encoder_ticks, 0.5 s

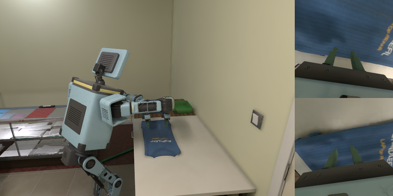R joints 115 41 -111 85 -87 70 83, 557 -274 67, 1 0 -100, -64 -77 0, 40. L joints 99 -13 -92 70 75 -83 44, 430 -168 67, 4 -6 -100, -65 -76 1, 43. Torso joints 441. Base. Camera -629 -1207 875, 67 66 -34, 70 -72 -1
3354,2514,784,3014,1058,2849,2995,40,3178,1895,996,2845,2905,1106,2552,43,441,0,0,2048

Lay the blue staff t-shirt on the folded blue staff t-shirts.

3335,2533,778,3021,1051,2834,2986,40,3155,1873,982,2825,2888,1120,2559,43,441,0,0,2048
